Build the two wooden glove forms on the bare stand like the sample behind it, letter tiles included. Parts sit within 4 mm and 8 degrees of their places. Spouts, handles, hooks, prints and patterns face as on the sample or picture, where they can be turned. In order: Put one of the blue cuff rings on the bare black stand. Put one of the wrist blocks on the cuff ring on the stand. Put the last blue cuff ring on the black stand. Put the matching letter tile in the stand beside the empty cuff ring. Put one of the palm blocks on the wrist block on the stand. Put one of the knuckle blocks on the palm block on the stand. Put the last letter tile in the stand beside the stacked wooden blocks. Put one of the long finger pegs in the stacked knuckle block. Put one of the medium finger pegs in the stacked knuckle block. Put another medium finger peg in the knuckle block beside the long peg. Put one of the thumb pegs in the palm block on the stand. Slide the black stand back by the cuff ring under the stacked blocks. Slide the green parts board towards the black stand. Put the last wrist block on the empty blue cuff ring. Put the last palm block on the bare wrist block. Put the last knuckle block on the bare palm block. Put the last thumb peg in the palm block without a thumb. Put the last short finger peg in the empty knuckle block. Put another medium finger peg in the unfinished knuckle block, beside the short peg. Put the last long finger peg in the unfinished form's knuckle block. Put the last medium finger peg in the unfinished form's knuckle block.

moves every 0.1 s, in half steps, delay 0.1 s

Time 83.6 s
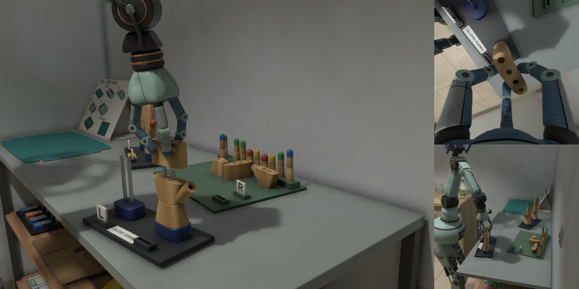C512 R472539433511599509597492475036t500476646i526515646m479512646e396425425

hold
hold
R498504500504500500500
R496510500508502500500
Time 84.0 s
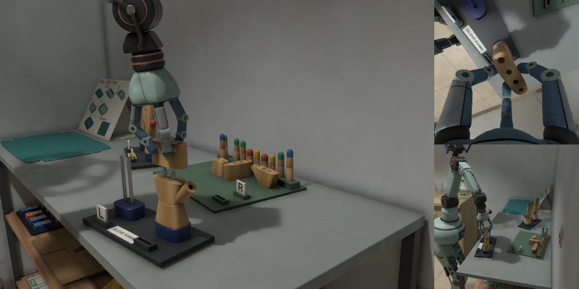C512 R473540433511599509597492475036t500476646i526515646m479512646e396425425

R498512500i490494497m505500499
R500514500
R500514500
R500510500
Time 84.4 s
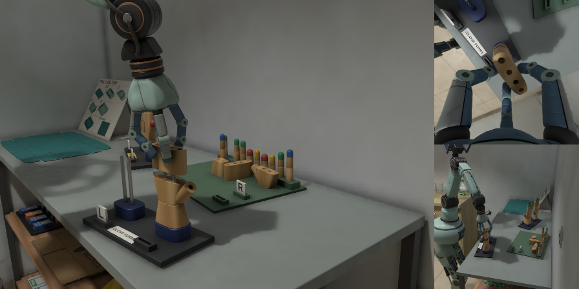C512 R472543433511599512596493474036t500477646i525515647m479513646e398425425

R500506500
hold
hold
hold
R500504500
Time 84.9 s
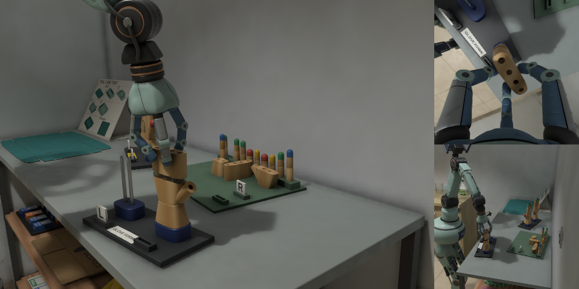C512 R472544433511599512596493474036t500477646i525515647m479513646e399426425

R500512498
R500514500
R500510500
hold
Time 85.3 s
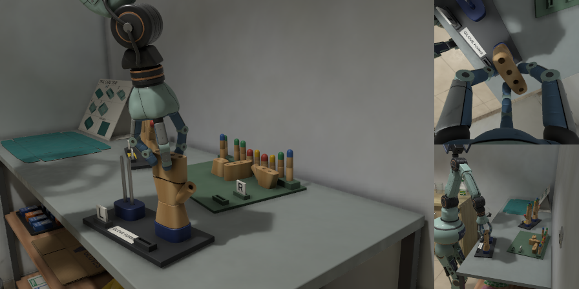C512 R472546433511599512596493474036t500477646i525515647m479513646e400426425

R500502500
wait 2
Rt500503499i493494497m504500499
Rt500501499i497498499m501500499
Rt500499500i501501500m499501500
Rt500497500i503502500m497502500
Rt500495500i504503500m495503500
Rt500491500i505503500m494504500
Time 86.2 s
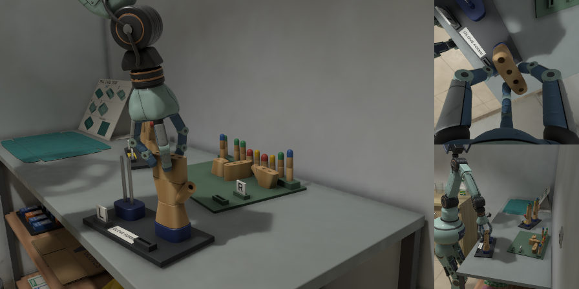C512 R472546433511599512596493474039t500475646i527516647m478513646e400427425

Rt500494500i502501500
Ri499499500
R500498500m499500501
R498484498
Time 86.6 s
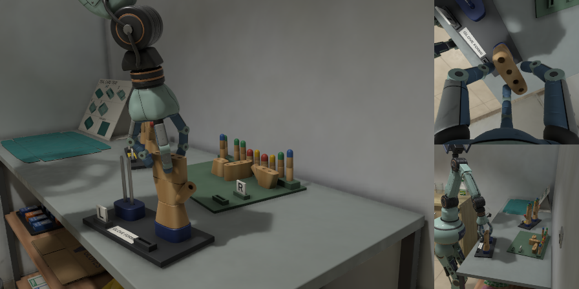C512 R472547433511599512596493474051t500467646i531518647m472517646e400427425

R498468498i499499500
R502454506500498500500
R512452518498492500500t500505500i495497500m506497500
R531478543496482500500t500511500i490494500m511494500
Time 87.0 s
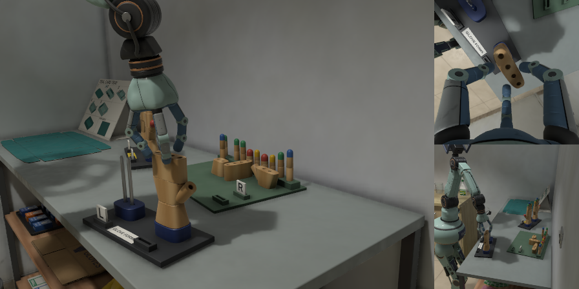C512 R472542433511599512596493474050t500467646i529517647m472516647e396425425

R549510569494474500500t500511500i490494500
R557530581492470502500t500506498i491495497m509494496
R559536585492468500500t500503500i496498499m503498499
R559538585494466500500t500507498i491495496m510494496
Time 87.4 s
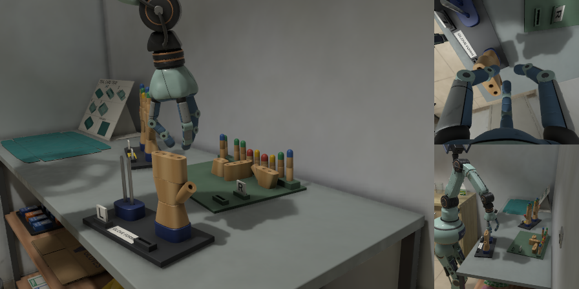C512 R481540447508599509599493492027t500478646i519511646m482511646e404429430

R559538583494468500500t500515494i482490491m518490491
R559540583494468500500t500501500i499499500m501499500
R557540583494468502500t500495503i506503504m492504504
R557540583494468502500
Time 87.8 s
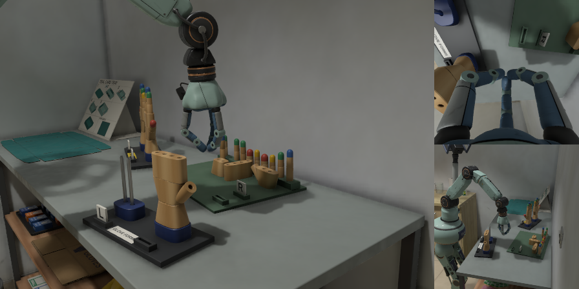C512 R495548465505600505598494518002t500488642i508504641m494503641e419442440

R559542583494468500500t500496502
R555546579496470500500
R549550571496472502500m499501500
R539554553498478502500
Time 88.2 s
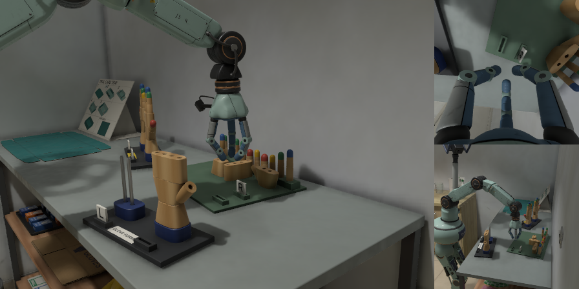C512 R507558483502600501591498541024t500480647i517510647m483509647e431462451

R525552534500486500500
R512538516
R504524506
R502510500
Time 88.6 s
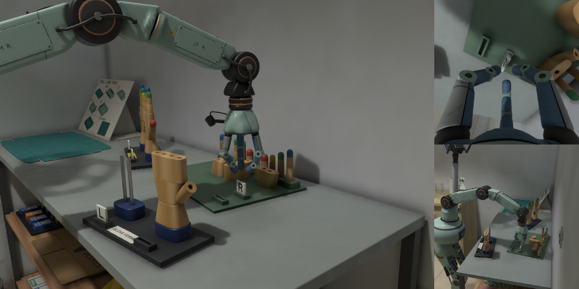C512 R513569491500600500586500551024t500480647i517510647m482510647e437478457

hold
R500500500
hold
hold
hold
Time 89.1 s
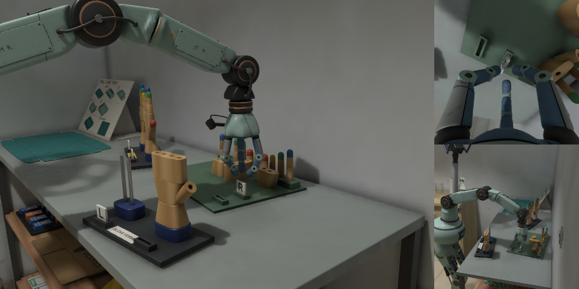C512 R513570491501600500586499551024t500480647i517510647m482510647e437479457

R500512500
R500526500498500500500
R500534500
R500534500
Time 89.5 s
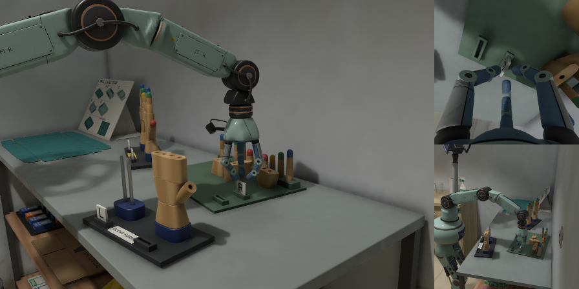C512 R513574491501600500586500551024t500480647i517510647m482510647e438481457

R500528500
R500518500
hold
R500502500
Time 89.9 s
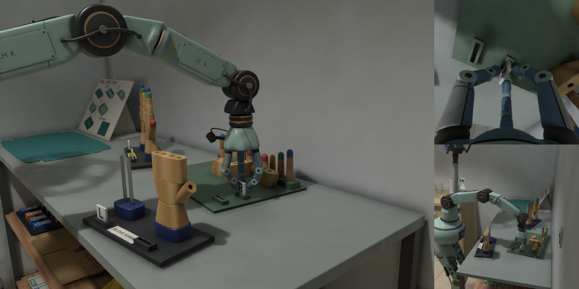C512 R513579491501600499586499551024t500480647i517510647m482510647e439484458

Rt500505500i495497500m505498500
hold
Rt500505500m505497500
Rt500505500i495497500m505497500
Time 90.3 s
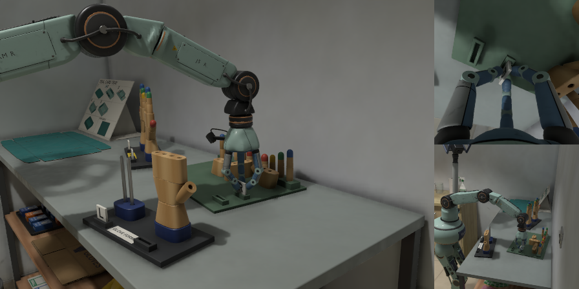C512 R513579491501600500586499551016t500484647i514508647m486509647e439484458

Rt500505500i495497500m505497500
Rt500505500i495497500m505497500
Rt500500499i499499499m505497499
Rt500500499m506496499
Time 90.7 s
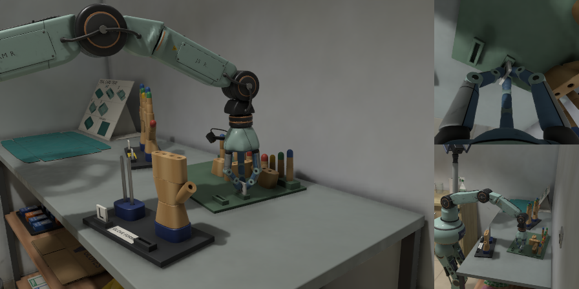C512 R513579491501600500586499551008t500488647i510506648m489506648e439484458

Rm506496499
Rt500503499i497498499m502498499
Rt500507497i493496497m505497496
hold
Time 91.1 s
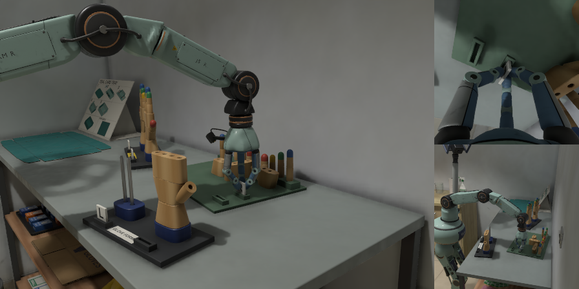C512 R513579491501600500586499551007t500486647i510505647m492505648e439484458

Rt500506498m506496496
Rt500505498
hold
hold
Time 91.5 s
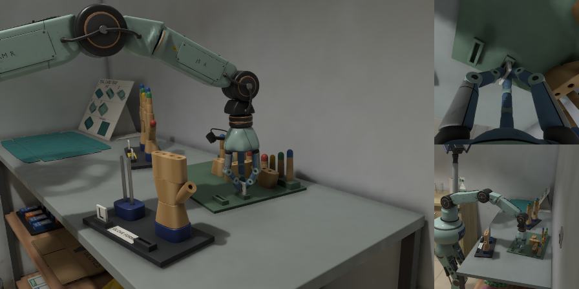C512 R513579491501600500586499551005t500488647i508505646m493505647e439484458

R500484500
R500466500
R496448496
R492434488500498500500
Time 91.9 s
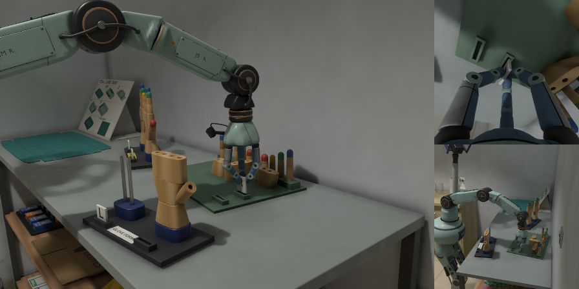C512 R513574491501600500586499551005t500488647i508505646m493505647e438482457

R482418474500496500500
R469410459500496502500
R461412447500494502500
R457416441500494502500
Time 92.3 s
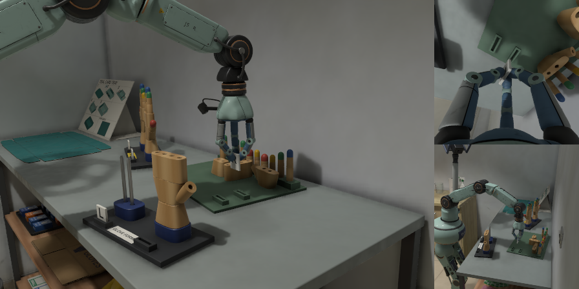C512 R509559486501600500585499553005t500488647i508505646m493505647e433466453

R453422437500494502500i495496497m504495497
R451426431498492502500
R447432429498492502500
R445436425500492502500
